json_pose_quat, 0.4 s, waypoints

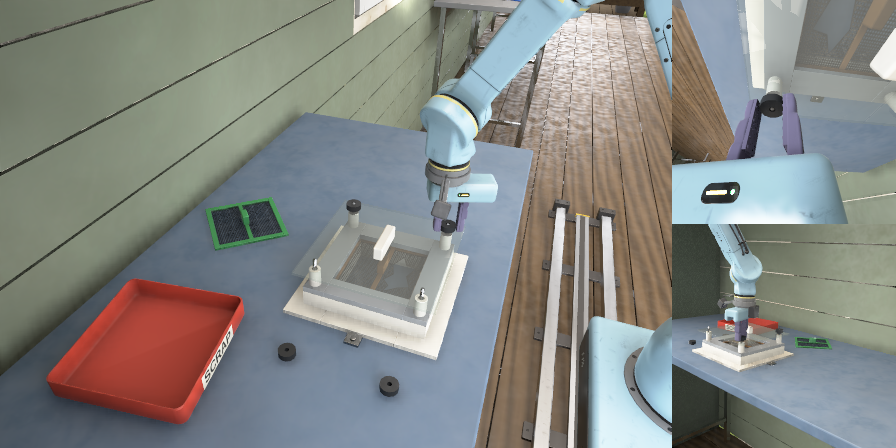R 437 -153 98, -1 0 -100, 94 34 -1, 26. Base. Camera 337 546 585, 31 -75 -58, -92 -38 0
{"arm": {"position": [0.437, -0.153, 0.098], "rotation": [0.007, -0.574, -0.819, 0.002], "gripper": 0.026}, "base": [0.000, 0.000, 0.000]}

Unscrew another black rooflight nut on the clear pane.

{"arm": {"position": [0.430, -0.147, 0.098], "rotation": [0.003, -0.121, -0.993, -0.002], "gripper": 0.000}}
